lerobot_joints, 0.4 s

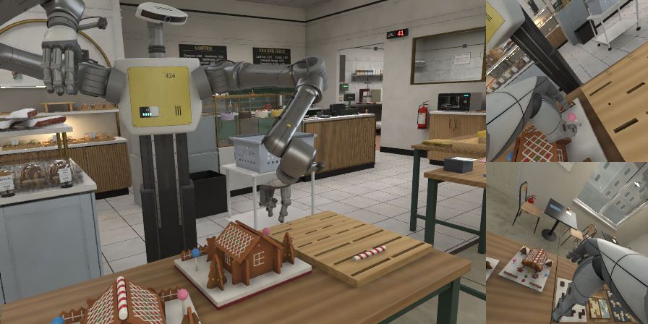R joints 87 70 -55 106 -104 87 -124, 602 -200 1323, 0 0 -100, 100 0 0, 104, tips 9 -10 133, 25 112 135, 7 113 135, -11 113 131. L joints 75 58 -101 92 128 -76 -126, 506 311 933, -5 -2 -100, 93 36 -5, 21, tips 14 -25 134, 17 -77 136, 7 -47 80, -11 -43 71. Torso joints 861. Base. Camera 1492 -14 1298, -96 22 -19, 23 97 -4
{"right_j1.pos": 86.5, "right_j2.pos": 69.6, "right_j3.pos": -55.0, "right_j4.pos": 106.2, "right_j5.pos": -103.6, "right_j6.pos": 86.6, "right_j7.pos": -124.4, "right_grip.pos": 100, "right_thumb_x.pos": 8.8, "right_thumb_y.pos": -10.0, "right_thumb_z.pos": 133.1, "right_index_x.pos": 24.9, "right_index_y.pos": 112.2, "right_index_z.pos": 134.9, "right_middle_x.pos": 6.5, "right_middle_y.pos": 112.7, "right_middle_z.pos": 135.3, "right_ring_x.pos": -11.4, "right_ring_y.pos": 113.1, "right_ring_z.pos": 131.3, "left_j1.pos": 74.9, "left_j2.pos": 57.9, "left_j3.pos": -100.7, "left_j4.pos": 91.6, "left_j5.pos": 127.8, "left_j6.pos": -76.0, "left_j7.pos": -126.2, "left_grip.pos": 20, "left_thumb_x.pos": 14.4, "left_thumb_y.pos": -24.9, "left_thumb_z.pos": 133.9, "left_index_x.pos": 16.6, "left_index_y.pos": -76.9, "left_index_z.pos": 135.7, "left_middle_x.pos": 6.9, "left_middle_y.pos": -47.2, "left_middle_z.pos": 80.1, "left_ring_x.pos": -10.5, "left_ring_y.pos": -43.4, "left_ring_z.pos": 70.9, "t1.pos": 861.1, "forward.pos": 0.0, "left.pos": 0.0, "turn_left.pos": 0.0}

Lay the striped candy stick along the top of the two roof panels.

{"right_j1.pos": 86.5, "right_j2.pos": 69.7, "right_j3.pos": -55.0, "right_j4.pos": 106.2, "right_j5.pos": -103.6, "right_j6.pos": 86.5, "right_j7.pos": -124.4, "right_grip.pos": 100, "right_thumb_x.pos": 8.8, "right_thumb_y.pos": -9.9, "right_thumb_z.pos": 133.1, "right_index_x.pos": 24.9, "right_index_y.pos": 112.2, "right_index_z.pos": 134.9, "right_middle_x.pos": 6.5, "right_middle_y.pos": 112.7, "right_middle_z.pos": 135.4, "right_ring_x.pos": -11.4, "right_ring_y.pos": 113.0, "right_ring_z.pos": 131.4, "left_j1.pos": 74.7, "left_j2.pos": 58.3, "left_j3.pos": -100.2, "left_j4.pos": 90.2, "left_j5.pos": 127.9, "left_j6.pos": -77.2, "left_j7.pos": -127.3, "left_grip.pos": 20, "left_thumb_x.pos": 14.8, "left_thumb_y.pos": -25.4, "left_thumb_z.pos": 134.0, "left_index_x.pos": 16.6, "left_index_y.pos": -76.7, "left_index_z.pos": 135.7, "left_middle_x.pos": 6.9, "left_middle_y.pos": -47.4, "left_middle_z.pos": 80.3, "left_ring_x.pos": -10.5, "left_ring_y.pos": -43.4, "left_ring_z.pos": 70.3, "t1.pos": 861.2, "forward.pos": 0.1, "left.pos": -0.1, "turn_left.pos": 0.0}
